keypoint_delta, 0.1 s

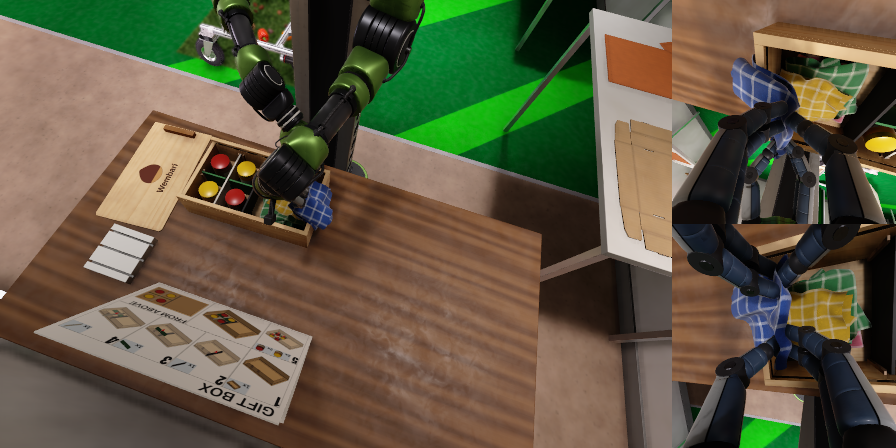R -37 674 434, 10 92 -39, -93 22 28, 0, tips 0 -7 146, 12 6 147, -12 5 147. L -56 668 368, 29 93 24, -94 22 28, 0, tips 0 9 145, 12 -4 146, -12 -5 146. Base. Camera 813, 6 91 41, 100 -7 0

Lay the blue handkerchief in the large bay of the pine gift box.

R482511505504499500505499500t500526485i500480490m500479489 L482510505500501500508499498t500477487i500518491m500516492 B500500500
